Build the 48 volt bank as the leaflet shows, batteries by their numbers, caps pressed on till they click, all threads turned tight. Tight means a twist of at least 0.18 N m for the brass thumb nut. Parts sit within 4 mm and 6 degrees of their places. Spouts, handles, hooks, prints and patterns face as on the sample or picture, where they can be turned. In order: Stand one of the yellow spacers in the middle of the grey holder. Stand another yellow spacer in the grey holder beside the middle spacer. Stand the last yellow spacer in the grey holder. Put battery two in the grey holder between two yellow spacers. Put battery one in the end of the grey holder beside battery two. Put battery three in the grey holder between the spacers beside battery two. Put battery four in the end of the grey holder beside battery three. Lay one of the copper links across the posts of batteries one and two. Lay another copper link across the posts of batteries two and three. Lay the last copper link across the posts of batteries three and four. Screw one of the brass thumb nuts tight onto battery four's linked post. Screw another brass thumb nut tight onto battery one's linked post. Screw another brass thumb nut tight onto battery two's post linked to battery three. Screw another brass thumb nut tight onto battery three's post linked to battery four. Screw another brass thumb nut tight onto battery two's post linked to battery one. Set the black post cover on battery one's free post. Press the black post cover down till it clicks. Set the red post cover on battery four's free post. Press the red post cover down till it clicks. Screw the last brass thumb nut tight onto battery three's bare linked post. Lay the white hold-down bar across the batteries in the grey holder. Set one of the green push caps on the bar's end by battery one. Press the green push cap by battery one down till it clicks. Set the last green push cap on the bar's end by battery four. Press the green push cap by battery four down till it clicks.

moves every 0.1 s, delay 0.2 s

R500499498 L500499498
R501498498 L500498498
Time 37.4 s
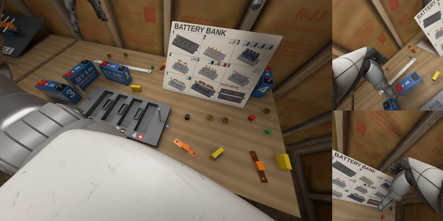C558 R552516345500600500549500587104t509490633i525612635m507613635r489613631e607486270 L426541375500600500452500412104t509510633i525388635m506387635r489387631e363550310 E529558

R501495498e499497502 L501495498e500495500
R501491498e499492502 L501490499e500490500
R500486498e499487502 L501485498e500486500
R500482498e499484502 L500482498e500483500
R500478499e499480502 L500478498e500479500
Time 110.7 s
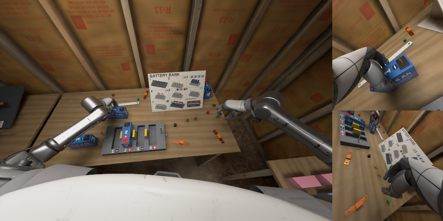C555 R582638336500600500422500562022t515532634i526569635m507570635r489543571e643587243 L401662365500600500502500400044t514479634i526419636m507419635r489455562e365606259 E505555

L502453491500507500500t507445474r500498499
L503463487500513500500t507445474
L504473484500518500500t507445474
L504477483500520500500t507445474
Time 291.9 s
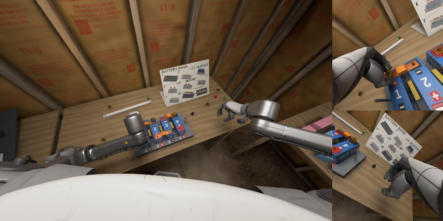C555 R581639335500600500464500593028t515529634i526573635m507573635r489543571e649565248 L454655332500600500542500409022t515470634i525431635m507431635r489456571e389624268 E505555

L499500499500505500500t503474491i499511495m500510495r500500498e493494504
L499500499500523500500t506456479i497520491m499518490r500500497e470477505
L499499500500542500500t507449470i496524488m499523487r500500497
L498499499500551500500t507451471i496524489r500500497
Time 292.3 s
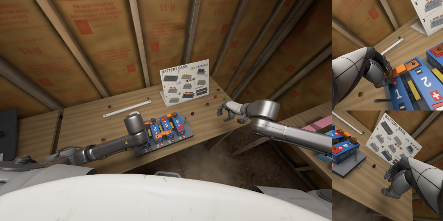C555 R581639335500600500464500593028t515529634i526573635m507573635r489543571e649565248 L454655332500600500539500408018t516468633i525435635m507433634r489456571e387623269 E505555

R498499499 L498499499500554499500t507451471i495525489m500524488r500500497e447439510
L498499500500554499500t507452472i496527488m503519490r500500497
L498499501500554499500t506453472i499530486m504520489r500499497
L499500499499553499500t505456475i496526488m500520489r500499497
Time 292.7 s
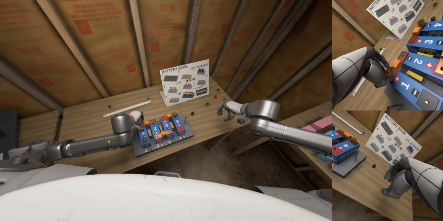C555 R582638335500600500464500593028t515529634i526573635m507573635r489543571e649565249 L455655332499600500465500406013t516464633i524433635m503436633r489456566e363597274 E505555

L500499498499552499500t504461480i495520491m498517491r500499497e490431544
L499499499499548499500t502468486i497517493m501513494r500499497
L499499500499543499500t501471488i501517494m502511495
L500499499499539499500t501472489i498518494r500499498
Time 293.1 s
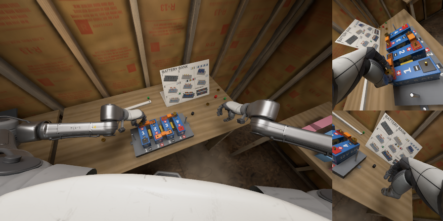C555 R582638335500600500464500593028t515529634i526573635m507573635r489543571e649565248 L455655332499600500410499456014t516465633i524433635m504436633r489455562e358571290 E505555

L499500499499536500500t501472489i497517494m501510495r500499499
L498500499499534501500t501472489e532462544
L499500498499536502500t500473489e524489528
L500500497499544501500t500474489i496519492
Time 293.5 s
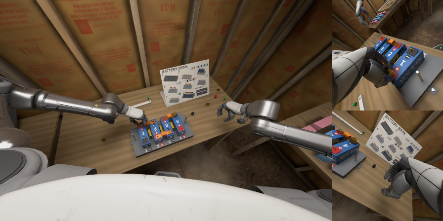C555 R582638335500600500464500593028t515529634i526573635m507573635r489543571e649565248 L455655332501600501400501508014t516464633i527433635m506435634r489454560e368549309 E505555

L500500497499551501500t500473489i496520492m501511494
L500500497499554501500t500472488m501512494
L500499498499555501500t501469486i496520492m500514493e541510531
L500499498499554502500t501467486
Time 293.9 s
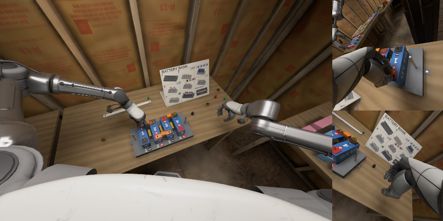C555 R581638335500600500464500593028t515529634i526573635m507573635r489543571e649565248 L454655332501600501419500558015t516465633i526433635m506435634r489453560e374552315 E505555

L500499498500553502500t501467485
L500499498500553501500t501466485i497521491m500515493e542503524
L499499498500546501500t500479492i498513495m500509496
L499499498500529501500t500496499i500502499m500502499
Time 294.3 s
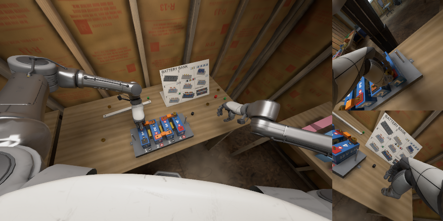C555 R581639334500600500464500593028t515529634i526573635m507573635r489543571e649565247 L454655332500600500483500598015t516465633i525433635m506435634r489453560e389556325 E505555

L499499499500512501500t500501500i499499500m500499500
L498499499500503500500i499499500
Lt500500499i499499500m500499500
Li500499500m500499500
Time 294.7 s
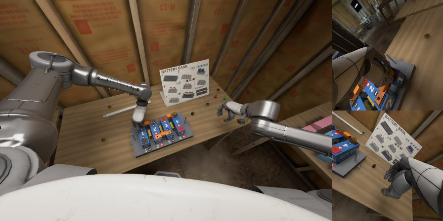C555 R581639334500600500464500593028t515529634i526573635m507573635r489543571e648565248 L454655332500600500527500596017t516467634i526432635m505434634r489453560e398556330 E505555

Lt500502500i500496500m500496500
Lt500503500
Li500498500m501497500
L499497498500497500500r500501503
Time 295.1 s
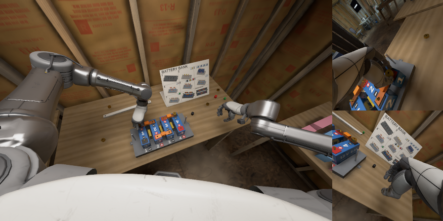C555 R581639335500600500464500593028t515529634i526573635m507573635r489543571e649565248 L454655332500600500528500596024t515469633i525428635m505430634r489453560e398556330 E505555

L499491498500490500500r500502506
L499488499500478500500t500500501m501499501r500503507
L499492499500462500500r500502507e474494487
L499497499500450500500t500500501r500501505e466495481
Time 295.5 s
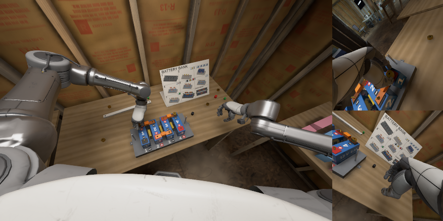C555 R581639335500600500464500593028t515529634i526573635m507573635r489543571e649565248 L454653332500600500518500598026t515471633i525428635m506429634r489455564e397555330 E505555

L499499499500446499500i500499500
L499499499500445499500e462495474
L498500499500445499500r500500501
L499500499501447499500e468488474
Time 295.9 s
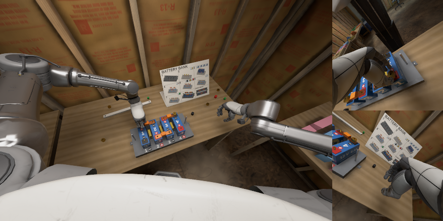C555 R581639335500600500464500593028t515529634i526573635m507573635r489543571e649565248 L455651332499600500442500582027t515471634i525427635m507428635r489457571e381552320 E505555

L499500499501454499500
L500499500501459499500
L500500499501462499500
L501499497500465498500e476521470
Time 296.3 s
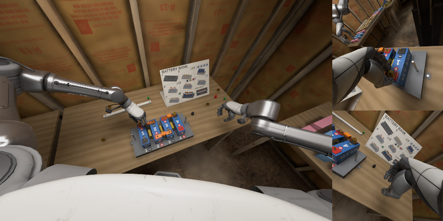C555 R582638335500600500464500593028t515529634i526573635m507573635r489543571e649565248 L454652332499600500406499534028t515471634i525427635m507428635r489457571e372548313 E505555

L501499496500467498500
L499499497501465499500
L500499498502460500500
L500500499502453500500
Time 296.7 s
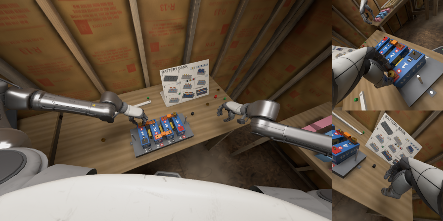C555 R582639335500600500464500593028t515529634i526573635m507573635r489543571e649565248 L455652332499600498403499478028t515471634i525427635m507428635r489457571e360559297 E505555

L500500500502448500500
L500500500502445500500
L500500500502444500500
L500499500502444500500
